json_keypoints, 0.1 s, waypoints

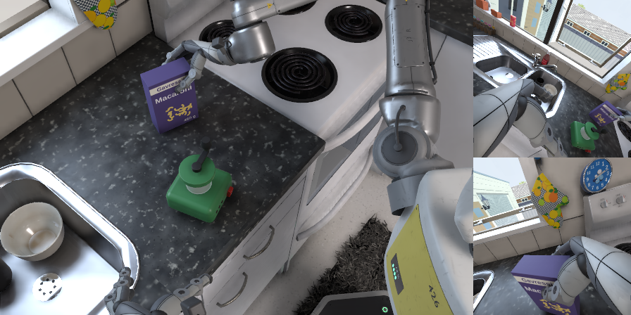R 542 -572 1046, 68 32 -66, 42 -91 -1, 43, tips 14 20 134, 25 79 135, 7 80 135, -11 80 131. L 545 -8 1211, -25 -79 -56, -96 15 22, 104, tips 9 10 133, 25 -112 135, 7 -113 135, -11 -113 131. Camera 457 252 1882, -5 -57 -82, -100 9 -1
{"right": {"points": [460.3, -611.2, 1124.6, 528.8, -543.5, 1046.3, 555.4, -601.1, 1045.5], "thumb": [13.6, 20.1, 134.0], "index": [25.2, 79.4, 135.4], "middle": [6.7, 80.1, 135.1], "ring": [-11.1, 80.3, 131.5]}, "left": {"points": [574.7, 87.1, 1278.1, 485.0, 1.4, 1224.8, 604.2, -16.9, 1197.1], "thumb": [8.8, 9.9, 133.1], "index": [24.9, -112.5, 134.8], "middle": [6.5, -112.5, 135.3], "ring": [-11.4, -113.2, 131.3]}}

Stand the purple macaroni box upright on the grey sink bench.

{"right": {"points": [459.9, -611.0, 1122.8, 531.6, -550.0, 1044.3, 552.0, -594.4, 1043.7], "thumb": [16.6, 53.3, 124.8], "index": [23.7, 61.1, 131.1], "middle": [6.4, 69.8, 132.2], "ring": [-11.1, 75.4, 130.7]}, "left": {"points": [574.4, 87.5, 1278.1, 484.7, 1.7, 1224.9, 603.9, -16.6, 1197.4]}}
